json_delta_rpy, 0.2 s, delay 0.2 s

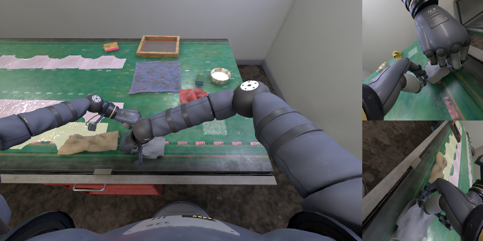R 380 189 903, 18 -13 -98, 0 99 -13, 0, tips 16 42 123, 23 55 125, 6 55 125, -11 43 56, -22 42 51. L 474 193 902, -9 -24 -97, 2 97 -25, 0, tips 16 -44 122, 24 -55 125, 6 -53 123, -10 -43 56, -22 -42 51. Base. Head 0 55. Camera 122 0 1499, 57 0 -82, 0 -100 0

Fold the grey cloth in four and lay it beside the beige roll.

{"right": {"position": {"x": -0.6, "y": 9.7, "z": -6.6}, "rotation": {"roll": -0.6, "pitch": -0.4, "yaw": 0.0}}, "left": {"position": {"x": 0.8, "y": 10.1, "z": -7.3}, "rotation": {"roll": -0.5, "pitch": 0.1, "yaw": 0.0}}}
